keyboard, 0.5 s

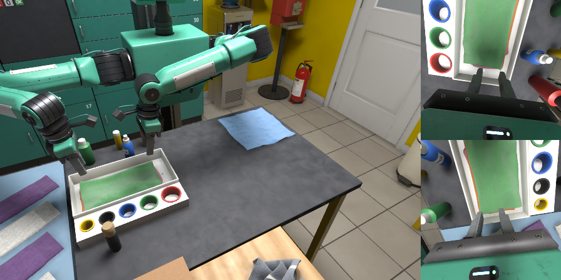R -383 542 564, 13 99 6, 45 0 -89, 34. L -200 542 656, -13 99 -7, -46 0 89, 34. Base. Camera 667, 1 61 79, 100 -1 0

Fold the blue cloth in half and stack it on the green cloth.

R> d47 r2 w24 z4 L> d48 r3 w26
